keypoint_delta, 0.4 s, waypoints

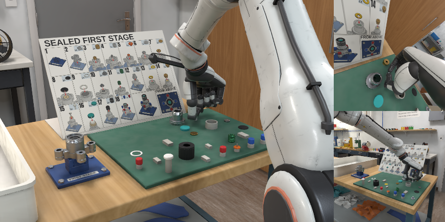R 92 390 1073, -1 100 1, 41 0 91, 0, tips 24 52 155, 26 78 157, 9 62 97, -14 57 87, -30 57 78. Base. Camera 406, 0 32 95, 100 0 0

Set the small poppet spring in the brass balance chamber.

R494474493t500503499i500497499m500501499r499502498l500500499 B500500500
